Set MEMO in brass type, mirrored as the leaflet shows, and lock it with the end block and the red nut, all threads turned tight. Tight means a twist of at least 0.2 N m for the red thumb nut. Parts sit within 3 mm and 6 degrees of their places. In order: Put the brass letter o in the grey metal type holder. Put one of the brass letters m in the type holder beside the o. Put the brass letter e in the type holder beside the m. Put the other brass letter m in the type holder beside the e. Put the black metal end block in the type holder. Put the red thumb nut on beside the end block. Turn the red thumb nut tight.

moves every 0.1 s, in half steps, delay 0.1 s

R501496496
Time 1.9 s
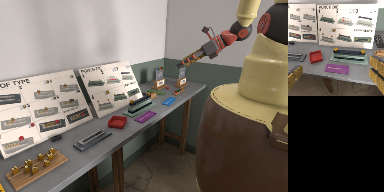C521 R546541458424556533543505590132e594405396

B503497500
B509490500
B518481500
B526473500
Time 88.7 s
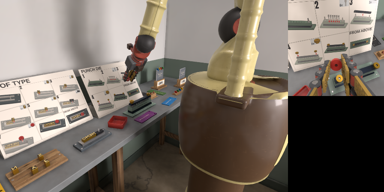C521 R476566472468574560578485561023e536419421

R447554397473474471500
R452558402471476471500
R457556411470478472500
R459554418470478476500
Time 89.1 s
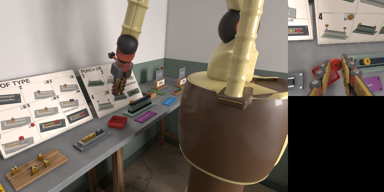C521 R464578451478589540562481576023e517420418

R464550425471480479500
R469544432475482481500
R471540436474482483500
R472542440476484486500
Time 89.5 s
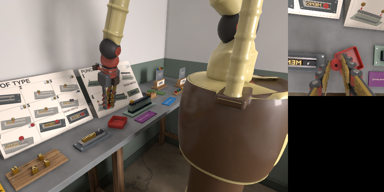C521 R456589435489597520548487587023e501424418

R470546438474482485500
R472550440476482486500
R479546456481488491500
R490540478488494498500
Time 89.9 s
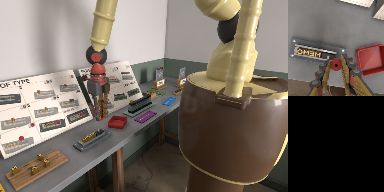C521 R451599423500600504537497593023e492434417

R499522494
R502506500
R502498500
hold
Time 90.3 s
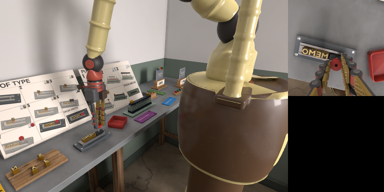C521 R450603421500600500535500594023e490436418

hold
hold
R502498502
R503498505
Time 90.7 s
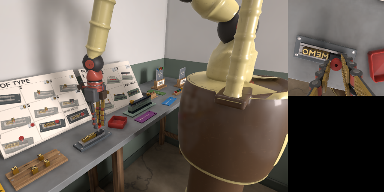C521 R450603421500600500535500594023e490437418

hold
hold
hold
hold
